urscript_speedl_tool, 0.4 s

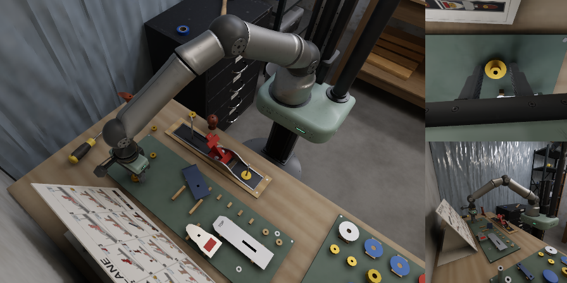R -224 794 421, 0 100 0, -83 0 56, 40. Base. Camera 1639, 2 82 57, 100 -3 0

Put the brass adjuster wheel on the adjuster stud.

speedl(in_tool([0.000, 0.001, 0.008, 0.00, 0.00, 0.00]), a=5)
rq_move(168)
set_base([0.000, 0.000, 0.000])
